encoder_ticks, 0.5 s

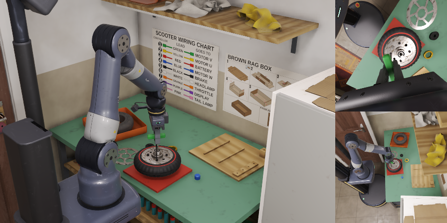R joints -12 22 110 0 48 -133, 394 75 186, 1 1 -100, 58 82 1, 15. Torso joints 552. Base. Camera -595 -1011 1060, 62 64 -45, 72 -70 -1
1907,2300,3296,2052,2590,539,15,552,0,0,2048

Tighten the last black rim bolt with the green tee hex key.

1908,2311,3299,2052,2578,648,0,552,0,0,2048
